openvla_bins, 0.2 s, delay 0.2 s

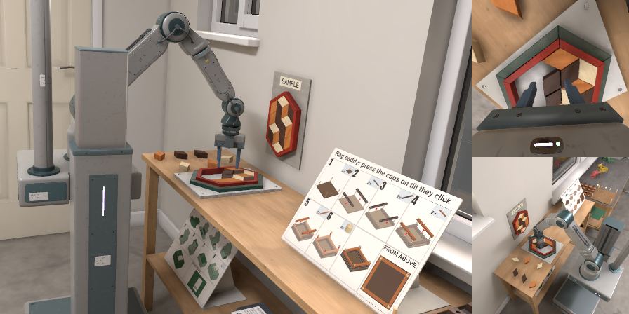R -30 29 1816, -9 96 28, 100 9 -1, 57. Base. Camera 585, 9 -96 -27

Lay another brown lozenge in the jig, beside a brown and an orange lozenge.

114 117 162 129 116 124 132 128 128 128
